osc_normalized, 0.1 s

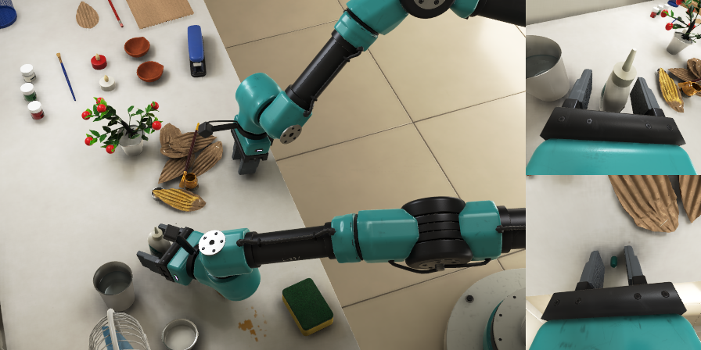R 802 -170 18, 22 6 -97, 26 -96 0, 34. L 984 62 60, 80 -54 -25, -56 -83 0, 62. Camera 793 889 1331, -2 -61 -79, -100 6 -3

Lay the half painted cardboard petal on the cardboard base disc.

[0.000, 0.000, 0.049, 0.000, 0.000, 0.000, 0.27, -0.041, 0.027, 0.012, 0.000, 0.000, 0.000, -0.31]
